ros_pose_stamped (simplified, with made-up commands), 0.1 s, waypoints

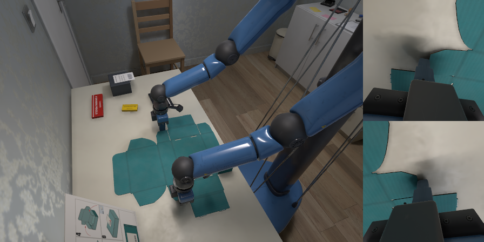R 592 -201 12, 0 -1 -100, 2 -100 1, 0. L 585 181 21, 0 1 -100, 2 -100 -1, 0. Base. Camera 686 507 825, -18 -66 -73, -97 25 1
right_pose: {position: {x: 0.5916, y: -0.2010, z: 0.0121}, orientation: {x: 1.000, y: 0.009, z: -0.001, w: 0.004}}
right_gripper: {position: 0.0000}
left_pose: {position: {x: 0.5855, y: 0.1805, z: 0.0210}, orientation: {x: -1.000, y: -0.008, z: 0.002, w: 0.003}}
left_gripper: {position: 0.0000}
base: {forward: 0.0000, left: 0.0000, turn_left: 0.000}

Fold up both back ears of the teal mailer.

right_pose: {position: {x: 0.5911, y: -0.1996, z: 0.0117}, orientation: {x: 1.000, y: 0.010, z: 0.005, w: -0.001}}
left_pose: {position: {x: 0.5847, y: 0.1717, z: 0.0406}, orientation: {x: -1.000, y: -0.008, z: 0.001, w: 0.000}}
base: {forward: 0.0000, left: -0.0001, turn_left: 0.001}
